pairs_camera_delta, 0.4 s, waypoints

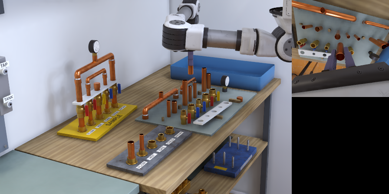R 184 -145 1995, 4 94 35, 10 -35 93, 21. Base. Camera 756, -4 -94 -34

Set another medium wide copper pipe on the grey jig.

position x=-57 y=+76 z=-120 rotation rx=-0.3 ry=+0.0 rz=-0.1 grip=-21
